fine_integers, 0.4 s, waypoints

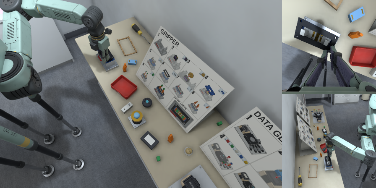R 544 185 93, 0 0 -100, 67 -74 0, 8. Base. Camera 592 -457 784, 12 48 -87, 97 -23 0
54435,18464,9336,-29298,-11325,-71,773,0,0,0

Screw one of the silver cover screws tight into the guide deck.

54306,18404,9334,-29896,-9633,-3,16,-5,-4,-1
